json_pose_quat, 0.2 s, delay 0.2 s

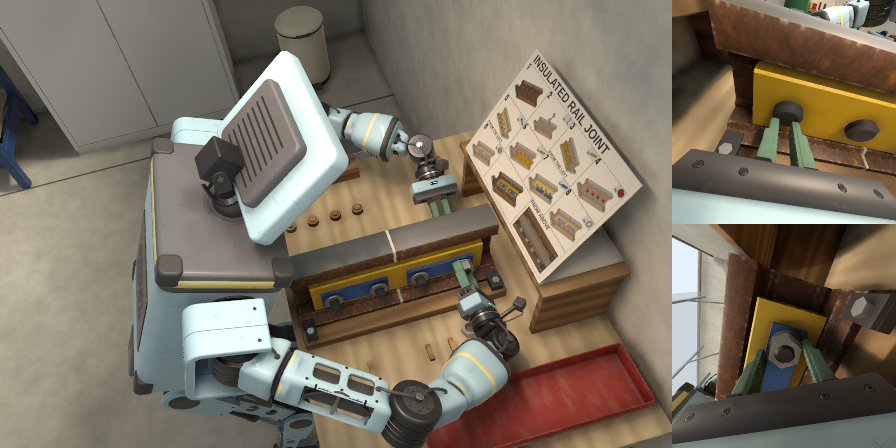R 576 -66 102, -1 100 0, 49 1 -87, 49. L 580 78 98, 1 -90 -43, -100 -2 1, 16. Base. Camera 252 -766 1316, 4 61 -79, 97 -22 -12
{"right": {"position": [0.576, -0.066, 0.102], "rotation": [0.685, -0.683, -0.181, -0.177], "gripper": 0.049}, "left": {"position": [0.580, 0.078, 0.098], "rotation": [0.379, 0.605, -0.588, 0.379], "gripper": 0.016}, "base": [0.000, 0.000, 0.000]}

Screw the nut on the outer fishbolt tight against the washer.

{"right": {"position": [0.577, -0.067, 0.097], "rotation": [0.540, -0.535, -0.460, -0.459]}, "left": {"position": [0.579, 0.072, 0.098], "rotation": [0.380, 0.604, -0.588, 0.380]}}
